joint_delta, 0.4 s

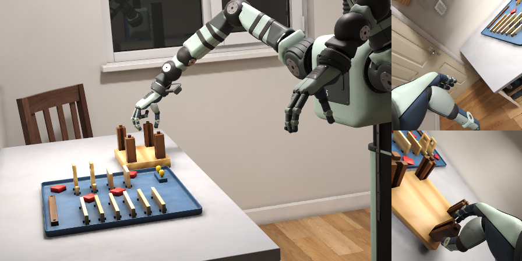R joints 156 53 -31 85 -5 -17 -50, 458 -592 99, 1 0 -100, 99 -15 1, 44, tips 12 11 104, 20 67 106, 5 68 106, -8 34 55. L joints 156 -13 -59 120 -56 -13 -13, 437 351 266, 0 0 -100, -100 0 0, 81, tips 13 10 103, 18 -89 104, 3 -89 105, -11 -90 102. Torso joints 682. Base. Camera 1152 1436 554, -38 -90 -22, -91 41 -7

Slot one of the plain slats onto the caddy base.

R535474482504507472513501t500500500i500500500m500500500r500500501 L500499500500500500501500 B500500500
